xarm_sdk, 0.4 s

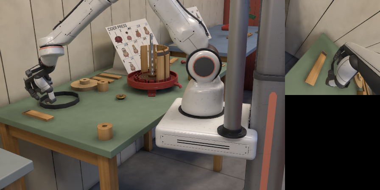R 719 38 810, -3 -21 -98, 95 -30 3, 29, tips 23 32 155, 23 101 156, 8 62 105, -14 57 94, -31 56 84. Base. Camera -122 1125 1302, 32 -88 -34, -94 -33 -3
arm.set_servo_cartesian([719.4, 38.2, 810.1, 178.2, 12.0, 72.4])
arm.set_gripper_position(178)
arm.move_thumb(23.5, 31.6, 155.0)
arm.move_index(23.3, 101.0, 156.1)
arm.move_middle(8.3, 61.9, 104.9)
arm.move_ring(-14.0, 57.2, 93.7)
arm.move_little(-30.6, 55.7, 84.2)
base.move(0.0, 0.0, 0.0)

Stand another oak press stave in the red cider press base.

arm.set_servo_cartesian([737.0, 45.4, 826.1, 178.4, 12.1, 44.1])
arm.set_gripper_position(180)
arm.move_index(23.3, 101.4, 156.5)
arm.move_middle(8.3, 61.9, 105.0)
arm.move_ring(-14.0, 57.2, 93.9)
arm.move_little(-29.9, 55.8, 83.7)
base.move(-0.1, -0.1, 0.0)
